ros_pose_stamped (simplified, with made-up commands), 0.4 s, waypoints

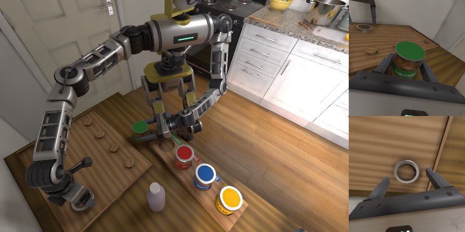R 484 -565 51, 0 0 -100, 75 67 0, 98. L 310 -288 61, -23 -94 -26, -97 24 1, 69. Base. Camera 752 -356 674, -58 29 -76, 41 91 4
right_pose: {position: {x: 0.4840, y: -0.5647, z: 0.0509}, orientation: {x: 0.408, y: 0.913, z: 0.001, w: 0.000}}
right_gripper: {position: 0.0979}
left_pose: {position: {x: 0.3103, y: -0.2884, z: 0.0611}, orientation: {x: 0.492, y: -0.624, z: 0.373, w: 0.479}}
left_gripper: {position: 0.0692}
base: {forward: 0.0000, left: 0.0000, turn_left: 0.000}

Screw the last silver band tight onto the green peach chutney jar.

right_pose: {position: {x: 0.4838, y: -0.5657, z: 0.0254}, orientation: {x: 0.404, y: 0.915, z: 0.001, w: 0.000}}
left_pose: {position: {x: 0.3103, y: -0.2881, z: 0.0611}, orientation: {x: 0.492, y: -0.624, z: 0.373, w: 0.478}}
left_gripper: {position: 0.0610}
